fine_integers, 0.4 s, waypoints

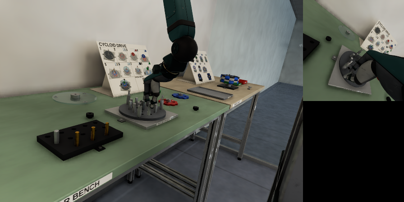R 379 -110 83, 3 -1 -100, 93 -37 3, 1, tips 15 34 124, 16 56 125, 6 45 63. Base. Camera -18 490 297, 53 -81 -27, -81 -57 12
37907,-10982,8268,25824,17461,334,135,1485,3427,12436,1603,5592,12546,633,4531,6255,0,0,0

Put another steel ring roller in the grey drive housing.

40541,-16146,7419,26543,16230,232,0,1598,4452,12047,1746,4553,12160,630,4527,6235,-1,0,0
